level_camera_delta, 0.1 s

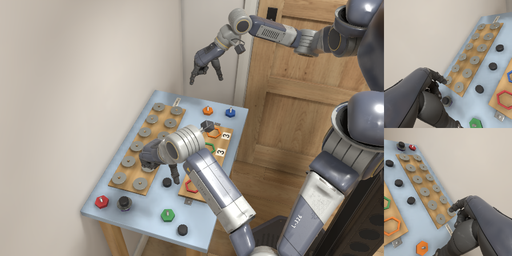R 47 747 972, 0 100 0, -98 0 -21, 66, tips 15 -10 124, 15 99 125, 6 44 74, -10 40 66, -21 39 60. L -84 747 572, 1 100 0, 69 0 -72, 66, tips 15 10 124, 15 -99 125, 6 -44 75, -10 -40 66, -22 -39 60. Base. Camera 935, 0 72 70, 100 0 0

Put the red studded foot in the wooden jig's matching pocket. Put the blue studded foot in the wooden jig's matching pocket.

R507508501500502500484t500511501i500487500m500499500r500500500l501501500 L488507500500494500484t500489501i500513500m500500500r500500500l500500500 B500500500
